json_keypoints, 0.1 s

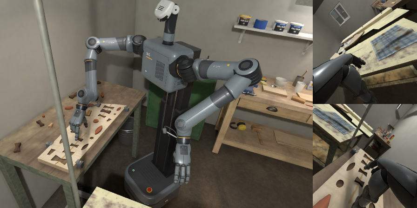R 562 -103 918, 0 0 -100, 82 57 0, 70, tips 17 -13 122, 29 103 124, 6 44 76, -13 40 66. L 322 456 984, 1 0 -100, -60 -80 0, 96, tips 17 13 122, 29 -106 123, 6 -107 125, -18 -107 121. Base. Camera 832 809 1725, -57 -62 -54, -77 63 11
{"right": {"points": [562.3, -102.9, 1038.0, 525.3, -128.0, 917.8, 599.5, -77.0, 918.1], "thumb": [16.6, -12.9, 121.8], "index": [28.8, 103.4, 124.4], "middle": [5.6, 43.9, 75.6], "ring": [-13.1, 40.1, 66.4]}, "left": {"points": [321.4, 455.9, 1104.5, 287.5, 409.4, 984.3, 356.7, 502.5, 984.7], "thumb": [16.9, 12.6, 122.0], "index": [29.1, -106.0, 123.5], "middle": [5.6, -106.9, 124.6], "ring": [-18.0, -107.0, 121.0]}, "base": [0.0, 0.0, 0.000]}

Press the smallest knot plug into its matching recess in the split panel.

{"right": {"points": [566.3, -114.6, 1037.8, 534.2, -137.1, 917.9, 599.1, -93.7, 917.8], "thumb": [16.6, -2.2, 123.8], "index": [27.8, 93.7, 125.5], "middle": [5.6, 44.0, 74.7], "ring": [-13.3, 40.0, 65.7]}, "base": [-0.1, 0.0, 0.000]}
